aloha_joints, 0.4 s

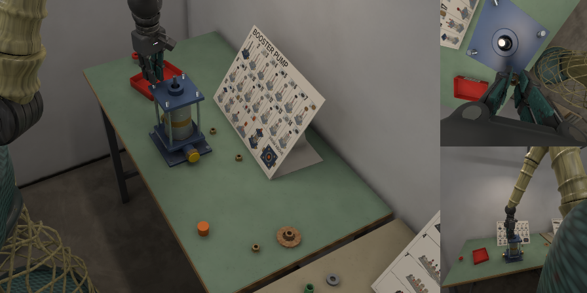R joints 162 16 -19 135 -20 -25 -59, 480 -403 263, -1 0 -100, -81 58 1, 15. Torso joints 705. Base. Camera -584 -813 1112, 69 14 -71, 20 -98 0
[2.835, 0.275, -0.331, 2.355, -0.352, -0.440, -1.031, 0.13, 0.705, 0.000, 0.000, 0.000]

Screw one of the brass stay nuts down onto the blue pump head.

[2.802, 0.278, -0.331, 2.356, -0.358, -0.406, -1.028, 0.11, 0.705, 0.000, 0.000, 0.000]
